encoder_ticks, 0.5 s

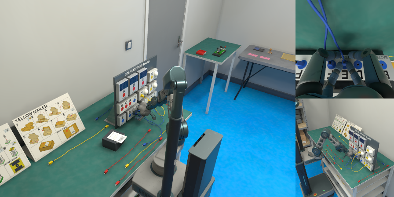R joints 81 -42 23 125 -27 -2 -79, 530 -327 69, 68 3 -73, 49 73 48, 27, tips 0 -28 157, 28 0 158, 0 17 158, -19 0 158. Torso joints 585. Base. Camera -444 914 1214, 49 -69 -53, -80 -60 4
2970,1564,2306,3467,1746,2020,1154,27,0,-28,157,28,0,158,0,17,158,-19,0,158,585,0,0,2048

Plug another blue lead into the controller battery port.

2967,1565,2310,3462,1747,2019,1156,38,0,-29,157,28,0,158,0,29,157,-31,0,158,585,0,0,2048
